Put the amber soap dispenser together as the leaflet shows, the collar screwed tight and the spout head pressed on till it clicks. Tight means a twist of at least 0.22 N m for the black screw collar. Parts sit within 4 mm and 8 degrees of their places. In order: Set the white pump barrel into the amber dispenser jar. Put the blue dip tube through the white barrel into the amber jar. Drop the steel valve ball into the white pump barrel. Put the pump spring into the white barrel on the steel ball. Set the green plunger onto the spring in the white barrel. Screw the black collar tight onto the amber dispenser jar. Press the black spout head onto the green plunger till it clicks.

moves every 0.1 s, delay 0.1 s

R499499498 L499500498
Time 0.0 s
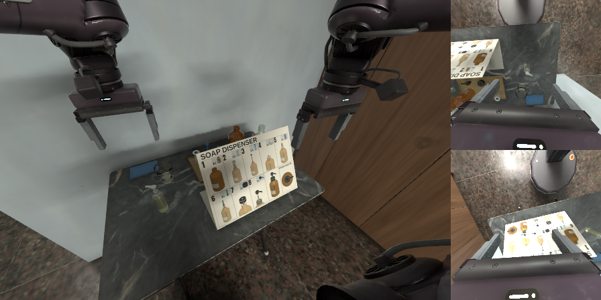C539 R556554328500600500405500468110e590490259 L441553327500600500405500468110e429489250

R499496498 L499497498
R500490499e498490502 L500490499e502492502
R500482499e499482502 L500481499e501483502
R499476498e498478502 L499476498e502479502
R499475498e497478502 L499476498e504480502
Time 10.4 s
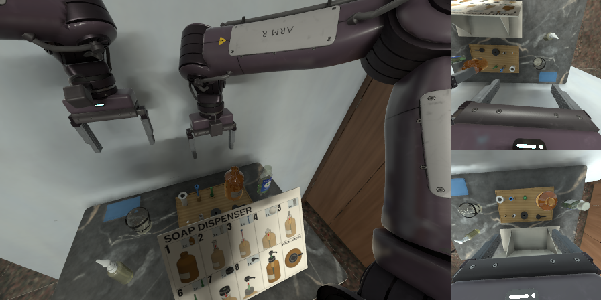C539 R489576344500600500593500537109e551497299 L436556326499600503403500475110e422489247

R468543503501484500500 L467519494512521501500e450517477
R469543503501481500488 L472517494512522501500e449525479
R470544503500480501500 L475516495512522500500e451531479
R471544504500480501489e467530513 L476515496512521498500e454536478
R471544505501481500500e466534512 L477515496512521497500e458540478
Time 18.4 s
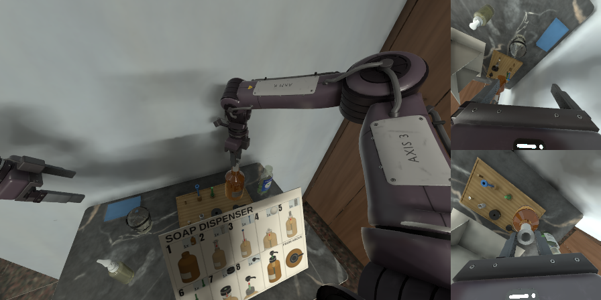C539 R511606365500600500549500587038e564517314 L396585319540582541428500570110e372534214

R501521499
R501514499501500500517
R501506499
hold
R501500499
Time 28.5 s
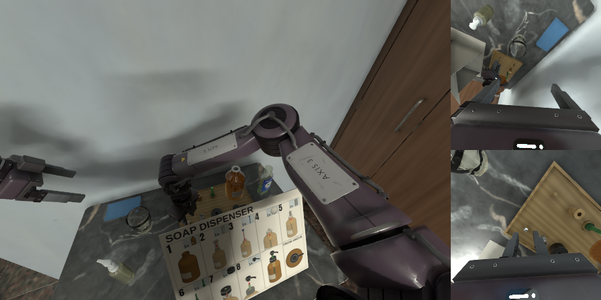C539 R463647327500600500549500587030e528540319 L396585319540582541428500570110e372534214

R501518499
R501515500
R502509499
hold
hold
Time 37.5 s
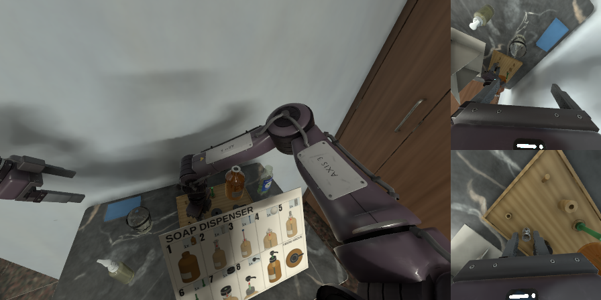C539 R476652331500600500533500594031e537541322 L396585319540582541428500570110e372534214

hold
hold
hold
hold
R501486500500500501497
R502471500
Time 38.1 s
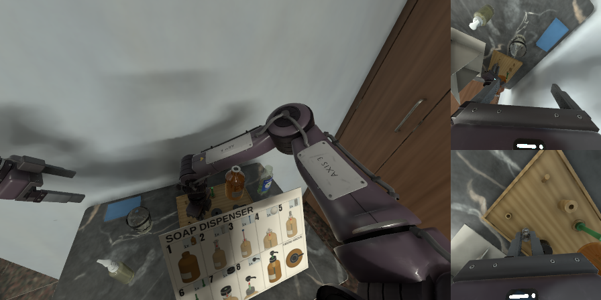C539 R476652331500600500533500594018e537541322 L396585319540582541428500570110e372534214

R506460503
R511456508
R517456515
R522459519e519475493
R526462522
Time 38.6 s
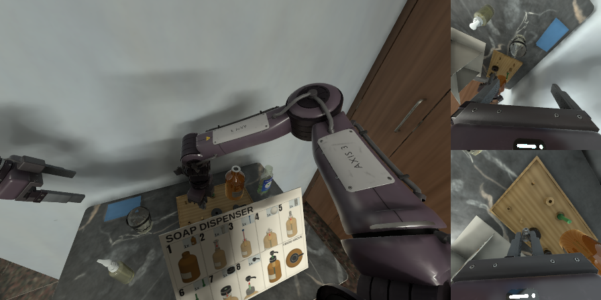C539 R480631335499600500533500594018e546529320 L396585319540582541428500570110e372534214

R528465524
R530468526
R531470528
R532472529
R533476529500500499500
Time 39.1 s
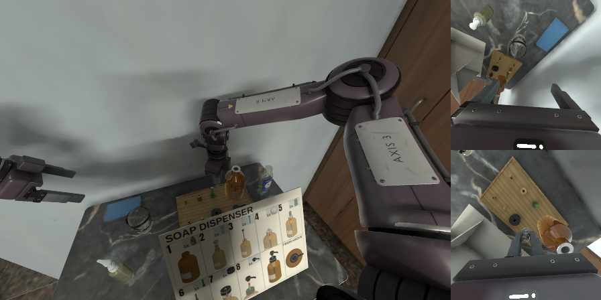C539 R495612349499600500533500594018e559519316 L396585319540582541428500570110e372534214

R532481528
R530488525
R522498518
R514506511
R507506505
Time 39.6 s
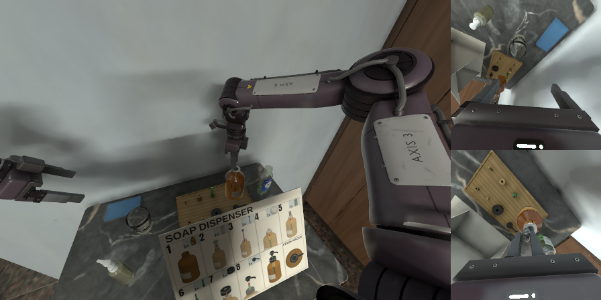C539 R510604363500600500533500594018e564516313 L395585319540582541428500570110e372534214

hold
hold
R501500498
hold
R501504499
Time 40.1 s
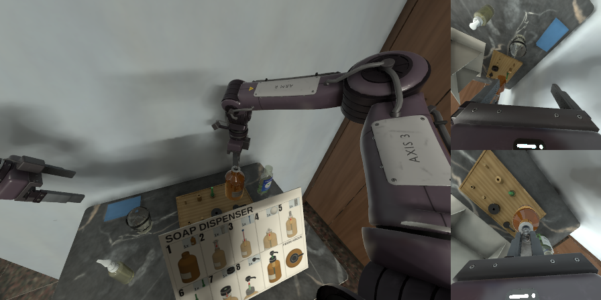C539 R512606365500600500533500594018e565517314 L396585319540582541428500570110e372534214

R501508499
R501508499
R501506499
hold
hold
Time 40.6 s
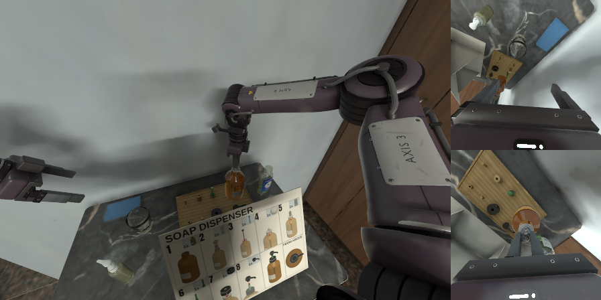C539 R512610365500600500533500594018e565519314 L396585319540582541428500570110e372534214

hold
R501504499
R501509499
R502510499
R502508499500500500515
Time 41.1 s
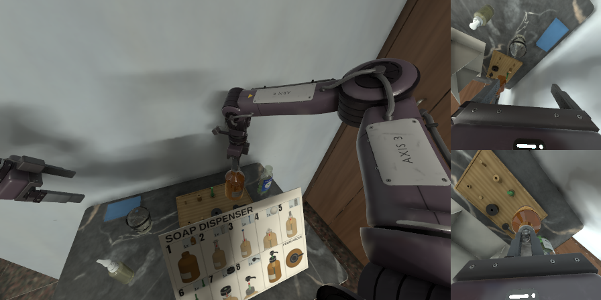C539 R512612364500600500533500594018e565520315 L396585319540582541428500570110e372534214

R501505499
hold
hold
hold
hold
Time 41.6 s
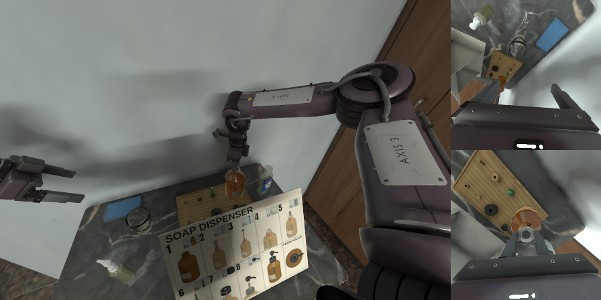C539 R512614364500600500533500594033e565521316 L396585319540582541428500570110e372534214

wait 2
R500492499
R496486499
R484488497
R472495495500500500497e475498502
R464506494500500500500e468504505
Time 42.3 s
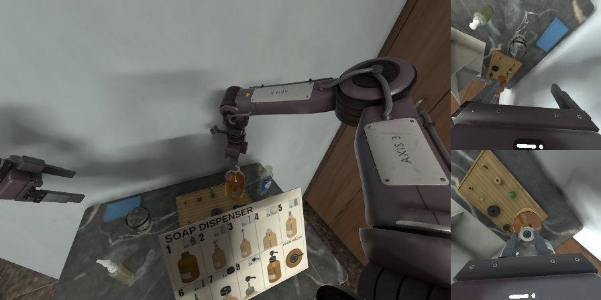C539 R508610364500600500533500594033e562519315 L395584319540582541428500570110e372534214

R460516494e465511507
R464527494
R471534494
R481539496501500501497
R489539498
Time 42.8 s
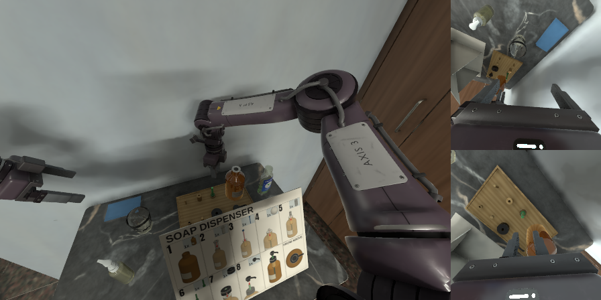C539 R489621361501600500533500594030e546526319 L396585319540582541428500570110e372534214

R495532498
R498522498e495521505
R501511499e498517504
Re498506501
hold
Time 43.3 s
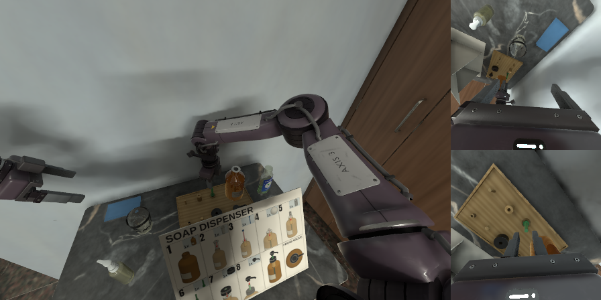C539 R485636361500600500533500594027e542536322 L396585319540582541428500570110e372534214

hold
R501509499
R501518499
R501521499
R501517500
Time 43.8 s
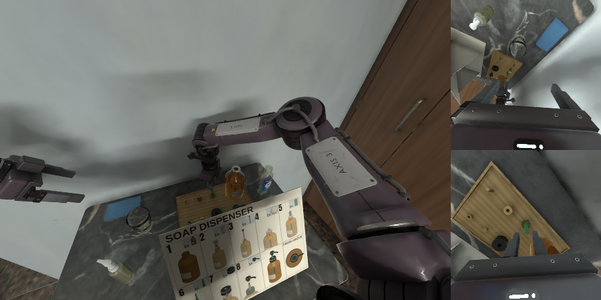C539 R485640361500600500533500595027e542538322 L396585319540582541428500570110e372534214

R501510499
hold
R502499499
R502499499500500500481
hold
